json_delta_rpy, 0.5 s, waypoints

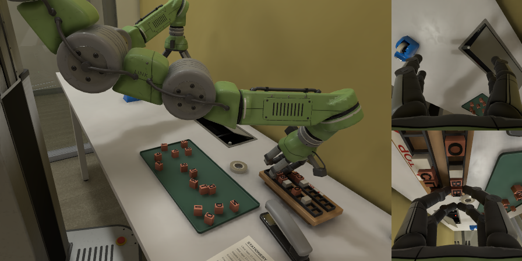R 604 -172 69, -12 45 -89, -97 -25 0, 18, tips 18 -17 146, 18 17 147, -18 7 143, -18 -7 143. L 409 421 162, 0 0 -100, 86 -50 0, 126, tips 18 74 147, 18 -74 147, -18 -74 147, -18 74 147. Base. Camera 233 -717 504, 21 85 -48, 98 -21 6

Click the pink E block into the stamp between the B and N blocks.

{"right": {"position": {"x": -0.4, "y": 0.5, "z": 5.7}, "grip": 0.19, "thumb": {"thumb_x": 0.0, "thumb_y": -3.1, "thumb_z": 0.3}, "index": {"index_x": 0.0, "index_y": 3.3, "index_z": -0.1}, "middle": {"middle_x": 0.0, "middle_y": 8.5, "middle_z": 1.3}, "ring": {"ring_x": 0.0, "ring_y": -8.4, "ring_z": 1.3}}}
